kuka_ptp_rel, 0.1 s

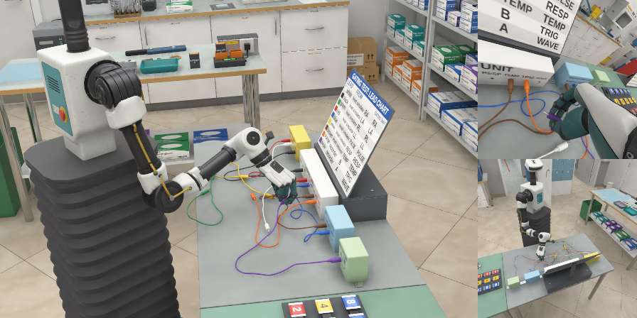R joints 4 11 103 -22 -90 67, 418 -381 78, 5 2 -100, 36 -93 0, 7, tips 15 35 124, 23 57 125, 6 58 124, -10 43 56, -22 42 51. Torso joints 451. Base. Camera -586 -1514 969, 53 72 -44, 79 -62 -6

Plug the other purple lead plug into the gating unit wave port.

PTP_REL {A1 2.72, A2 -0.66, A3 -3.82, A4 -1.70, A5 -2.40, A6 5.12}
GRIP(0.0)
